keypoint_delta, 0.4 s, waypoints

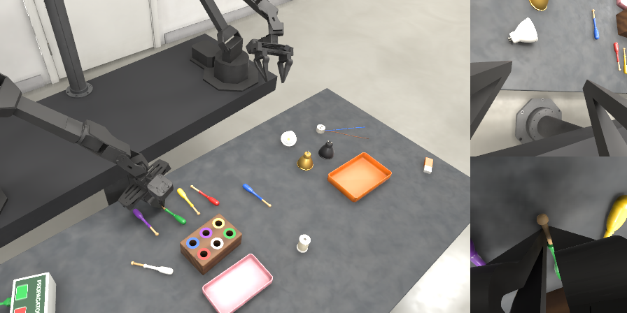R -153 840 625, 38 92 -3, 59 -22 78, 4. L 161 687 1019, 8 72 -69, -83 -34 -45, 66. Camera 855, 4 72 70, 100 -6 0

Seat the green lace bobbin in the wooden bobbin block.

R500487501505497497496501493 L500500500
